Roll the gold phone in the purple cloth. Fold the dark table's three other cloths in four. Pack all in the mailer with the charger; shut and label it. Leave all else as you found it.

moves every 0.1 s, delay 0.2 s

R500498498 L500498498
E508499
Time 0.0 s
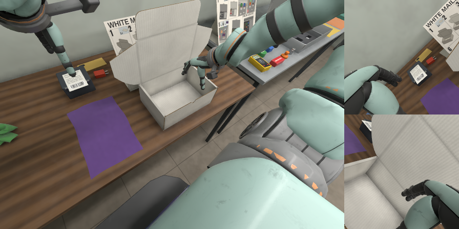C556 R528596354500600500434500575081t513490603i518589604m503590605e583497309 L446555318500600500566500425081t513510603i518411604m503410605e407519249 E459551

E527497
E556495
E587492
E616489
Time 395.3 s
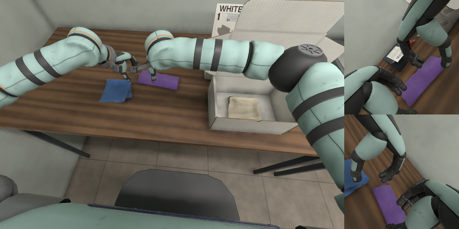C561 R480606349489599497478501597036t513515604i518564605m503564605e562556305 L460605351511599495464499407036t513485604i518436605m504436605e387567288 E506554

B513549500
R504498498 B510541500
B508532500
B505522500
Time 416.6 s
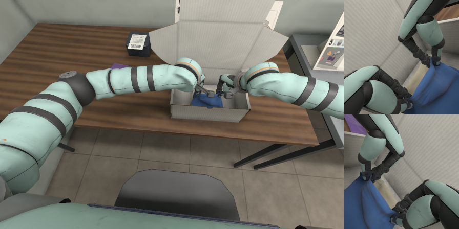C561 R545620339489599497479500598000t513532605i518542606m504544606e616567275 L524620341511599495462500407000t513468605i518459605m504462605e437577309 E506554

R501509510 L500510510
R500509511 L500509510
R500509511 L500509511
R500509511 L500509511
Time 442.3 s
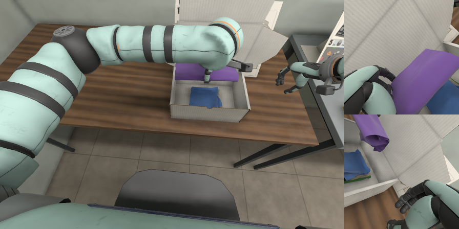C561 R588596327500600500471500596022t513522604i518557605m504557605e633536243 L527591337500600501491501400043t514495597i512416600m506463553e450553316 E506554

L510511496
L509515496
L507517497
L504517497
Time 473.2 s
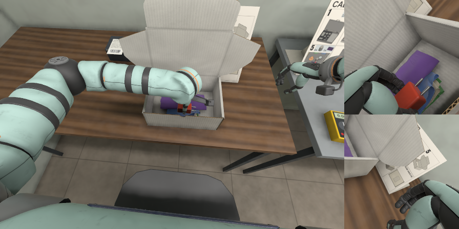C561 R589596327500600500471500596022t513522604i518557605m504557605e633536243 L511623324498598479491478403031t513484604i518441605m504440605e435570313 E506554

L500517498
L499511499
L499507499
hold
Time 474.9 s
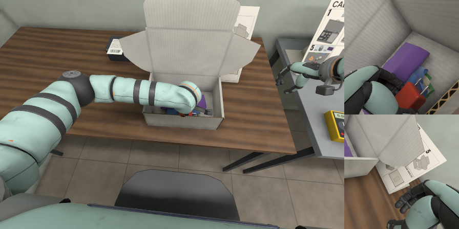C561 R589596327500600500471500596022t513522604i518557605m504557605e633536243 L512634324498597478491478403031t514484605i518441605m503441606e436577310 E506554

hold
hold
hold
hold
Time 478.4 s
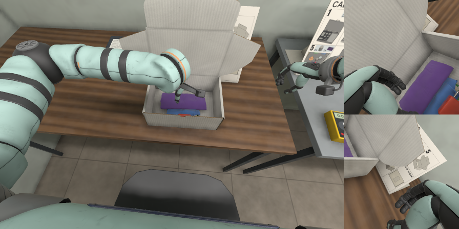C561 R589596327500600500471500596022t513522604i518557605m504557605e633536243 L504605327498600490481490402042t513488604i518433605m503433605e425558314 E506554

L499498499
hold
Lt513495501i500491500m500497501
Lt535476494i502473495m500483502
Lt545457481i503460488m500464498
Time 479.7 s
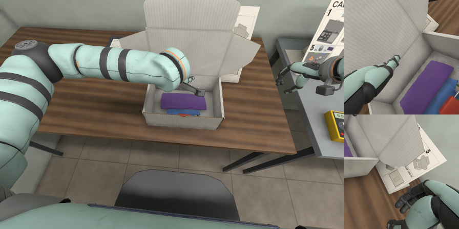C561 R589596327500600500471500596022t513522604i518557605m504557605e633536243 L504604327498599490481490402021t550414563i523384586m503378593e425558314 E506554

Lt483514510m501552451
Lt486507504i500508504
Lt492503500i500507503
Lt497502499m500500494
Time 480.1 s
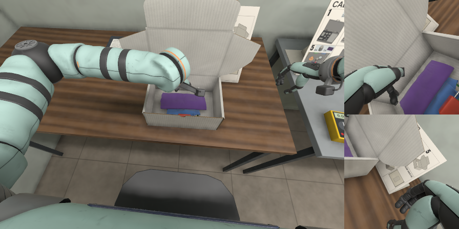C561 R589596327500600500471500596022t513522604i518557605m504557605e633536243 L504604327498599490481490402000t532430579i525402599m505466565e425558314 E506554

Lt500503500m500500495
Rt512505500i500509501m499504501
Rt532519494i502530498m499520504 Lm500500498
Rt542536481i503548489m499549497 Lt500501501
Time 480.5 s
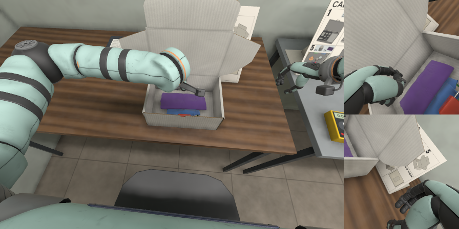C561 R589596327500600500471500596022t513522604i518557605m504557605e633536243 L504604327498599490481490402000t528433578i525408602m505466555e425558314 E506554

Rt532548468i504552477m500560485
Rt506551462i503537477m501552477
Rt495534472i502518485
Rt493517485i500504496m501508494
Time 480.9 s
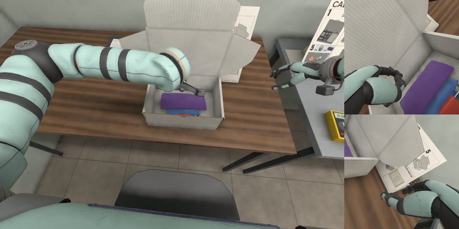C561 R589596327500600500471500596036t558560584i521608593m503609601e633536243 L504604327498599490481490402000t528434579i525408602m505467554e425558314 E506554

Rt492505498i500497504m500492507
Rt494496507i501491509m500455519
Rt489489513i502481514m500417499
Rt483483514i502480514m501419464
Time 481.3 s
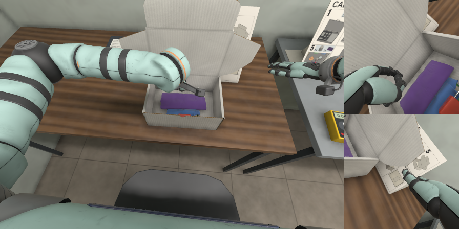C561 R589596327500600500471500596022t550585563i522617586m504621593e633536243 L504604327498599490481490402000t528434579i525408602m505467554e425558314 E506554

Rt483485510i501484509m502448451
Rt487490505i500491505
Rt492496502i500495502m500498487
Rt498497501m500500494
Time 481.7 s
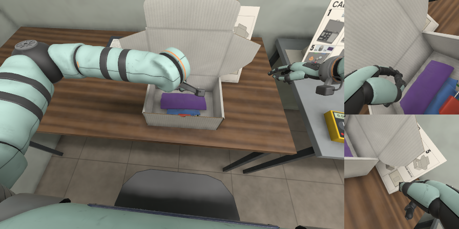C561 R589596327500600500471500596000t532569579i524596600m505533565e633536243 L504604327498599490481490402000t528434579i525408602m505467554e425558314 E506554

Rm500501495
R500498498500499500500t500499500 L495498499501502499500
R502499498500498500500t500499500 L489497499501504499500
R504499497501496500500 L481495499501506499500
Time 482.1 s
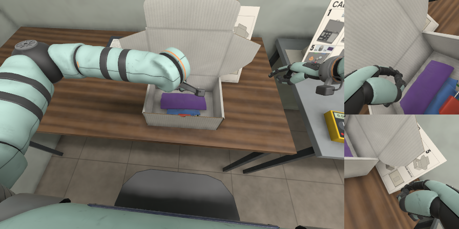C561 R589596327500600500471500596000t528566580i524593602m505533555e633536243 L504604327498600490480490402000t528434579i525408602m505467554e424559314 E506554

R506499496501494500500 L473493499501509499500
R507499495501493500500 L467492499502512499500
R508500496501493501500 L465493499502514499500e457503479
R509500497501493501500 L465493499502514499500
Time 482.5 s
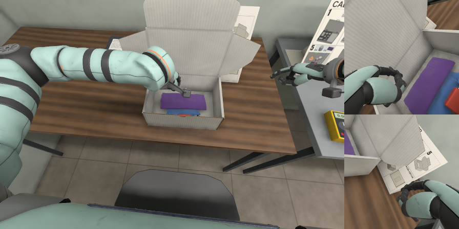C561 R591596326500600501464499593000t528565580i524593602m505534554e633534240 L495602327499600492469492405000t528434579i525408602m505467554e410559309 E506554

R508500498501492500500 L465494499502514499500
R507500498501492500500 L467495499502514499500
R506501498501492500500 L468496499502514499500
R504501498501492500500 L470496499502514499500
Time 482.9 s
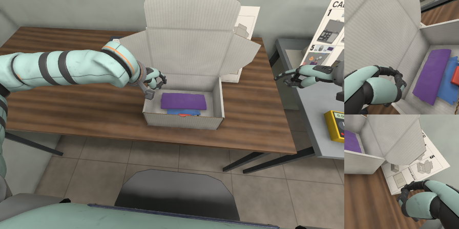C561 R595597325498600502453497588000t528565580i524593602m505534554e633534238 L480600327499600496449496414000t528434579i525408602m505467554e392558297 E506554

R503501499501492501500 L471497499502514499500
R502501500502491502500 L472499500502514498500
R501501501502490502500 L473499501502514497500
R500502503502488502500 L473500504502514497500
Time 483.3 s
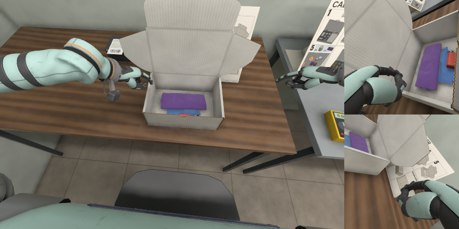C561 R597598325497600504442495582000t528565580i524593602m505534554e634535239 L467599327501600500432500427000t528434579i525408602m505467554e379552284 E506554

R500502505503488503500 L472501507502514496500
R500502508503488503500 L471501511502514495500
R500502510502487503500 L472501514503513496500
R500503512502487503500 L473503516503513496500
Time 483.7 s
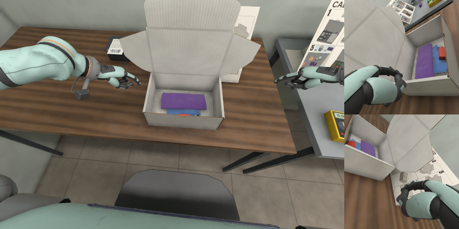C561 R598599327492599506429489570000t528565580i524593602m505534554e634541242 L455600330507600502418507443000t528434579i525408602m505467554e373547273 E506554

R500503514503488503500 L474503518503514496500
R499503516503488503500 L477503519503514496500
R499504517502488503500 L480503520502514495500
R500504518502488503500 L483503522502514495500
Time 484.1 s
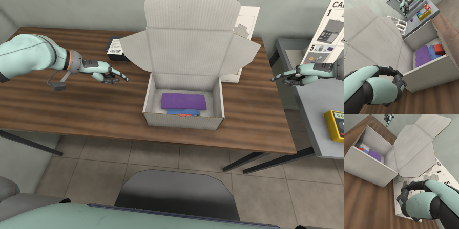C561 R597601334485599508418483554000t528565580i524593602m505534554e632550250 L443601338514599504409514461000t528434579i525408602m505467554e373551272 E506554

R500503519503488502500 L486503524503514496500
R499503519503488502500 L490504525503513497500
R498504519502488503500e479522534 L493504526502513496500
R495505522502487503500e471523540 L497504529501512497500
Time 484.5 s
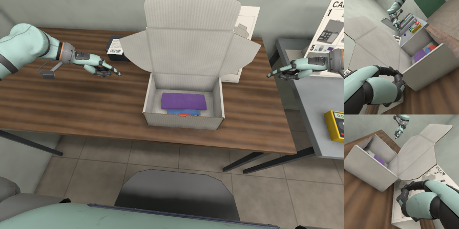C561 R597603342479597508410478537000t528565580i524593602m505534554e627559262 L436603348522597503404522482000t528434579i525408602m505467554e378561280 E506554

R490505525501487502500e462517546 L499504533501510498500e539517538
R486504526501488502500e455508549 L500504535501509498500e548516541
R484504525501490502500e448497551 L501505534501508498500e555506543
R487503518500493501500e449486546 L501503524500506499500e548496535
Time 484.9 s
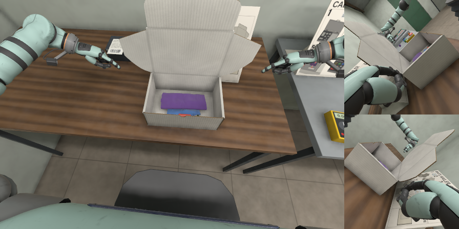C561 R594606353473596505406472518000t528565580i524593602m505534554e611566281 L435606362528596500404528500000t528434579i525408602m505467554e394568295 E506554

R491501508500495500500e456479536 L502500513500503501500e536491524
R494498499e473485520 L501499504500501501500e520493513
Le509496505
R499497495e497499502 L501498497501500501500
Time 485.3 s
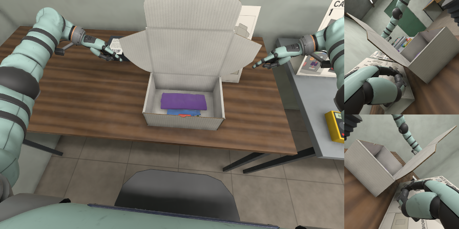C562 R589608359470595502405470507000t528565580i524593602m505534554e594560295 L436607371531595497405531507000t528434579i525408602m505467554e409566305 E506554

Re489493508
L500498498
hold
hold
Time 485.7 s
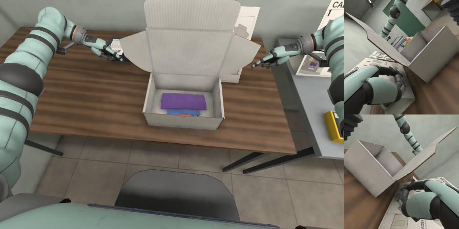C561 R589608360470595502405470508000t528565580i524593602m505534554e593560296 L436608372530595498405530508000t528434579i525408602m505467554e409566306 E506554

hold
hold
L501498497
L502498496
hold
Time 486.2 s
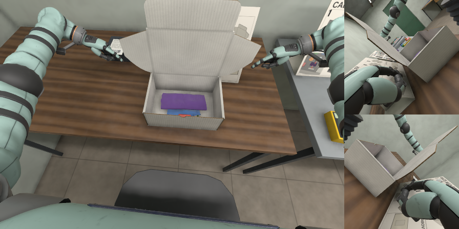C561 R589608360470595502405470508000t528565580i524593602m505534554e594560296 L436607372530595498405530508000t528434579i525408602m505467554e409566306 E506554

hold
R497498497 L502498498
R495499498e500503500 L505498499
R492500499e501506498 L508499500
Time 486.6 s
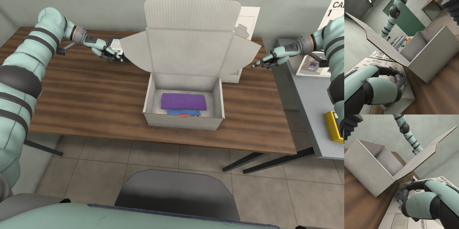C561 R589608360470595502405470508000t528565580i524593602m505534554e594560296 L436608371530595498405530508000t528434579i525408602m505467554e408567305 E506554

R490500499e502508497 L511500499e510505504
R488500499e503510496 L512499499e510507503
R487500498e503511496 L513499499e508505503
R486499498500499500500e502511496 L513500498e507505502
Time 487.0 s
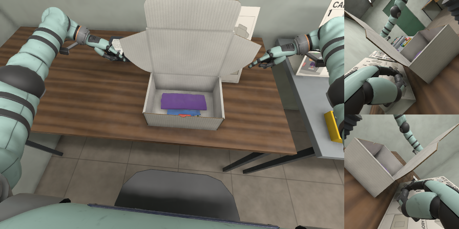C561 R586609361471596502405470508000t528565580i524593602m505534554e595563294 L440608372530595498405530508000t528434579i525408602m505467554e410569305 E506554

R486498498e502510496 L513500497e506505501
R486499497500500500500e501509496 L514499497e506505501
R486499497 L514498497500500500500
R487499497 L513499496
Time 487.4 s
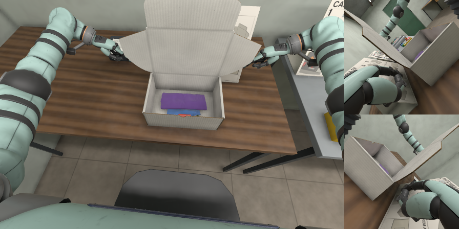C561 R580609361471596502405471507000t528565580i524593602m505534554e597568291 L446608372530595498405530508000t528434579i525408602m505467554e411571305 E506554

R488499497 L511499495
R490499495 L507499492
R493498492 L505498489
R496498488 L502498487
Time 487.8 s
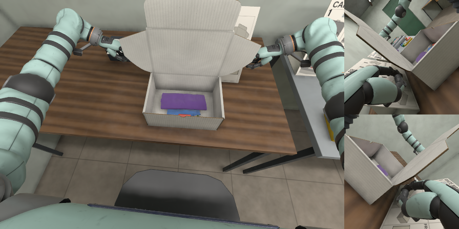C561 R574609361471596502405471507000t528565580i524593602m505534554e599572289 L451609371529596498405529508000t528434579i525408602m505467554e411574304 E506554

R497498485 L501498486
R497498485 L501498486
R497498486 L500499486
R496499487 L501499486
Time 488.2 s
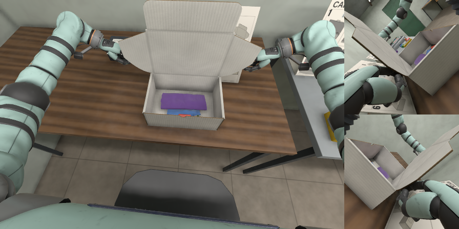C561 R573609356471596502405471507000t528565580i524592602m505534554e604576283 L452609366529596498405529507000t528434579i524408602m505467554e405577299 E506554

R496499488 L502498487i500499500
R496498491 L502499490
R497498494 L502499494i500499499
Li500499499
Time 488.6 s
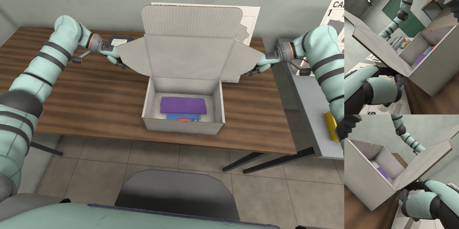C561 R571609351471596502405471507000t528565580i524592602m505534554e607578279 L453608361529596498405529508000t528434579i524408602m505467554e402580295 E506554

hold
Ri501500500
L500498498
Li501500500
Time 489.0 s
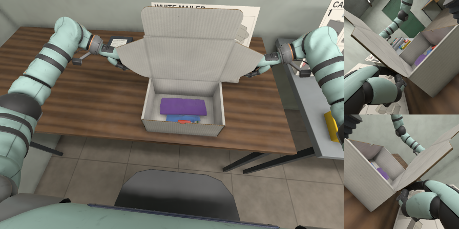C561 R570609350471596502405471507000t528565580i524592602m505534554e608579278 L453609360530595498405530508000t528434579i524407601m505467554e402580295 E506554

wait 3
Ri501501500
L500499500
hold
Li500500501
hold
Li500501501
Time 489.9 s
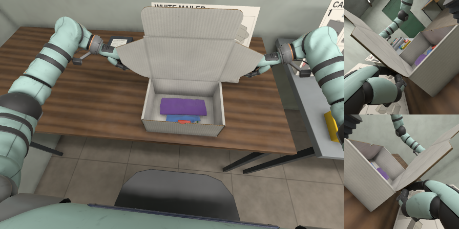C561 R570609350471596502405471507000t528565580i524593602m505534554e607579278 L453609360530595498405530508000t528434579i524407601m505467554e402580295 E506554

R500498499 L499498499i500501500
R502495502 L498495502i500500499
R504491505i500501499 L497491505i500500499
R505484509501499498500i500500499 L496484508500501502500
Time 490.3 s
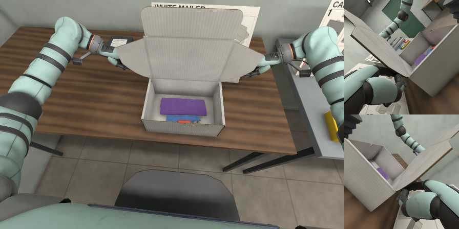C561 R571609351471596502405471507000t528565580i525593602m505534554e607578279 L453609360530596498405530508000t528434579i524408602m505467554e402579296 E506554

R506476510501497496500i499500500 L496476510501503504500
R505469509500494494500 L497470509501505506500
R504465506500493492500 L498465507501507508500
R502463504500492491500i500499500 L498463504502508509500
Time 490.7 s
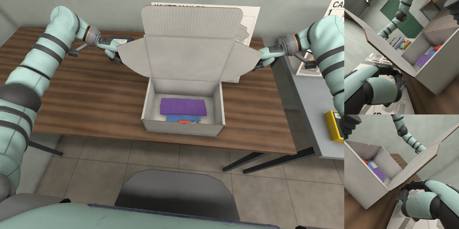C561 R573601355474597502403474504000t528565580i524593601m505534554e605570285 L451601365526597497404526511000t528434579i524408602m505467554e405571301 E506554

R501463502500492490500 L499463502502508509500
R499465500501491490500 L501465500502509509500
R497468499502490491500 L503467499503511509500
R494470498502488491500 L505470498503512509500
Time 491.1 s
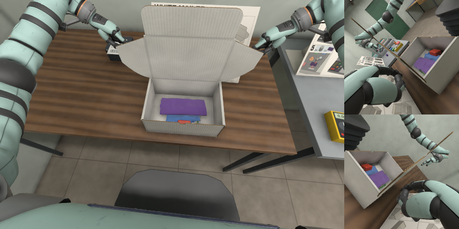C561 R575586357488599499401488492000t528565580i524592602m505534554e602557291 L450586367512599497404513523000t528434579i524408602m505467554e409558307 E506554

R492471498502487491500 L508471497503512509500
R489473498502488491500 L511473496504512508500
R488476497502489492500 L512476495504511507500
R490482497501492494500 L509483495502508506500
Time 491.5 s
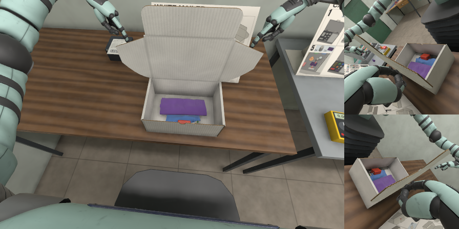C561 R572573357502600502404502473000t528565580i524592602m505534554e596546296 L452573367499600501409498541000t528434579i524408602m505467554e415547311 E506554

R493489497501495497500 L506489496501506504500
hold
R499497498500499499500
L500499498
